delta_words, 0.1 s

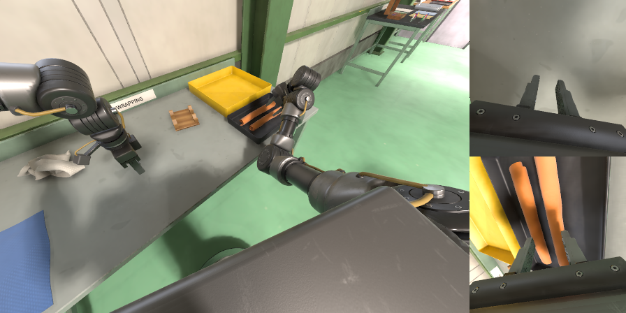R 177 443 637, -36 85 39, 57 53 -63, 46. L -326 436 299, 0 100 0, -67 0 75, 29. Base. Head -22 52. Camera 522, 0 79 62, 100 0 0

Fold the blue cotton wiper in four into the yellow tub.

R left 4 up 19 near 6 tipaway 6 tipleft 6 L right 0 B500500500
